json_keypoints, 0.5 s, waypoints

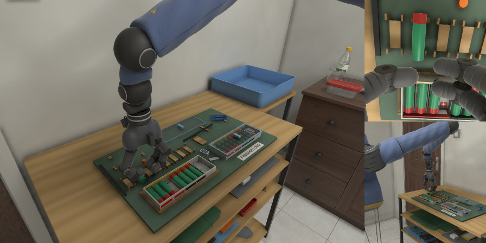R 714 29 61, -1 -3 -100, -3 -100 3, 16, tips 0 -20 158, 15 18 160, -15 19 160. Base. Camera 288 308 520, 61 -61 -50, -70 -71 1
{"arm": {"points": [715.0, 32.3, 180.7, 714.4, 46.6, 60.2, 713.4, 10.7, 61.3], "thumb": [0.0, -19.9, 158.3], "index": [15.2, 18.4, 160.1], "middle": [-15.2, 18.8, 160.4]}, "base": [0.0, 0.0, 0.000]}

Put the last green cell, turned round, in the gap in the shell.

{"arm": {"points": [753.7, 52.5, 177.1, 753.2, 58.8, 55.9, 752.3, 21.7, 59.7], "thumb": [0.0, -19.8, 158.3], "index": [15.2, 18.4, 160.9], "middle": [-15.2, 18.4, 161.3]}, "base": [0.0, -0.1, -0.001]}
